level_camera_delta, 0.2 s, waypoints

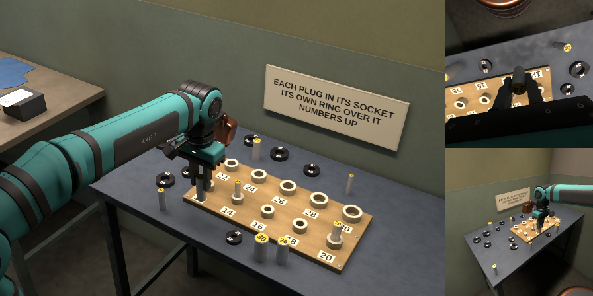R -51 722 875, 0 100 0, -83 0 56, 25. Camera 830, 0 58 82, 100 0 0

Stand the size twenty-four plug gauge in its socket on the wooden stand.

R540469538500498500495
